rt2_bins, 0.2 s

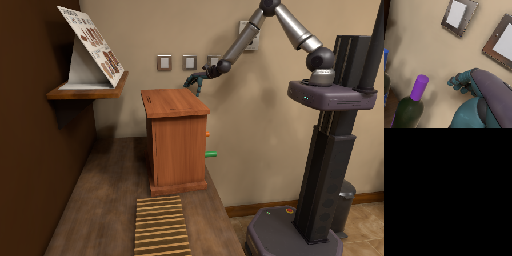R 579 -361 316, 40 -13 -91, 51 -79 33, 96, tips 15 -9 124, 21 102 125, 4 102 125, -13 103 122, -28 100 105. Base. Camera 820 1027 631, -16 -92 -37, -99 17 2

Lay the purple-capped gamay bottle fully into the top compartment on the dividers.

0 135 125 123 145 127 103 1 128 128 128 128 128 128 128 128 128 128 128 128 128 128 128 128 128 128
